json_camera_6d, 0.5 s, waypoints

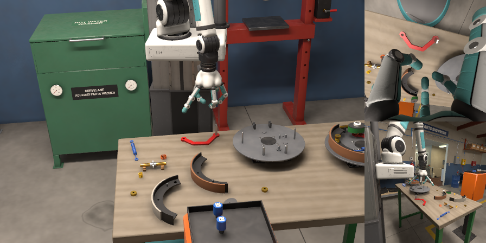R 105 -65 1847, 4 88 48, 80 26 -54, 30, tips 0 -23 132, 113 -36 129, 13 19 132, -14 18 132, -113 -36 129. Base. Camera 1006, -4 -88 -48
{"arm": {"position": [0.105, -0.065, 1.847], "rotation": [0.595, -0.405, 0.694, 0.803, 0.257, -0.538], "gripper": 0.030, "thumb": [0.000, -0.023, 0.132], "index": [0.113, -0.036, 0.129], "middle": [0.013, 0.019, 0.132], "ring": [-0.014, 0.018, 0.132], "little": [-0.113, -0.036, 0.129]}, "base": [0.000, 0.000, 0.000]}

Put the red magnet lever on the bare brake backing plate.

{"arm": {"position": [0.111, 0.048, 1.908], "rotation": [0.594, -0.405, 0.695, 0.803, 0.258, -0.537], "gripper": 0.030, "thumb": [0.000, -0.023, 0.132], "index": [0.112, -0.036, 0.129], "middle": [0.013, 0.019, 0.132], "ring": [-0.014, 0.019, 0.133], "little": [-0.112, -0.036, 0.129]}, "base": [0.000, 0.001, 0.000]}
